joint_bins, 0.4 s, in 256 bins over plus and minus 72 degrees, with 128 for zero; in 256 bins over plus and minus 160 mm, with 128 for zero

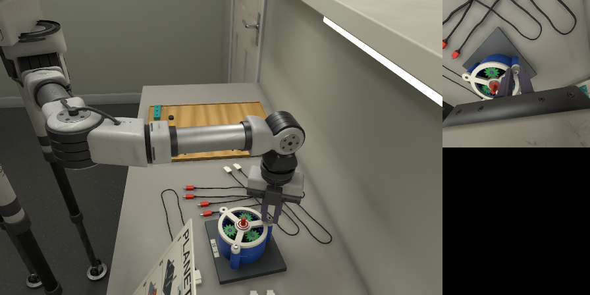R joints 69 92 -92 74 -88 88 -65, 766 -328 94, 0 -1 -100, 94 -34 1, 15. Torso joints 636. Base. Camera 587 -802 641, 11 80 -59, 99 -12 2

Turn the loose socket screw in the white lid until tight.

128 128 128 128 128 128 43 34 128 128 128 128
